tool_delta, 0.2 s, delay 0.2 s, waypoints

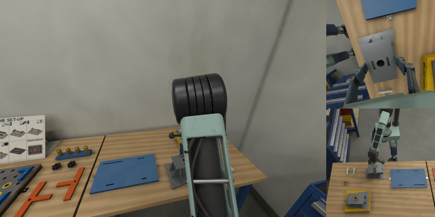R 126 552 508, 1 100 -1, -25 1 97, 89. Base. Camera 1510, 0 41 91, 100 0 0

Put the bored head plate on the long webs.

R501498500501500500491 B500500500
